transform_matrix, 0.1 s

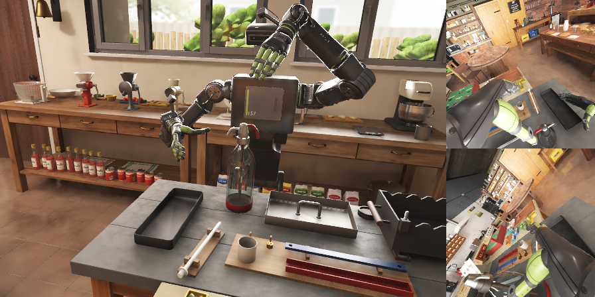R 459 -199 245, 28 96 -9, 94 -29 -19, 96, tips 15 -36 106, 21 130 107, 4 130 109, -13 131 104, -31 125 83. L 462 -19 473, 2 -36 -93, -99 15 -8, 96, tips 15 12 123, 21 -106 124, 4 -106 125, -13 -107 122, -28 -104 102. Base. Camera 1381 23 540, -94 -14 -32, -16 99 4
right matrix: 0.207 0.937 0.280 0.459 0.028 -0.292 0.956 -0.199 0.978 -0.190 -0.087 0.245; gripper: 0.096; thumb: 0.015 -0.036 0.106; index: 0.021 0.130 0.107; middle: 0.004 0.130 0.109; ring: -0.013 0.131 0.104; little: -0.031 0.125 0.083
left matrix: -0.165 -0.986 0.020 0.462 -0.920 0.146 -0.363 -0.019 0.355 -0.078 -0.932 0.473; gripper: 0.096; thumb: 0.015 0.012 0.123; index: 0.021 -0.106 0.124; middle: 0.004 -0.106 0.125; ring: -0.013 -0.107 0.122; little: -0.028 -0.104 0.102
base: 0.000 0.000 0.000

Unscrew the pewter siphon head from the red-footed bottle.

right matrix: 0.102 0.968 0.229 0.436 0.130 -0.241 0.962 -0.175 0.986 -0.069 -0.150 0.194; thumb: 0.014 -0.036 0.107; middle: 0.004 0.130 0.108
left matrix: -0.398 -0.916 0.047 0.454 -0.893 0.374 -0.252 -0.037 0.213 -0.142 -0.967 0.423
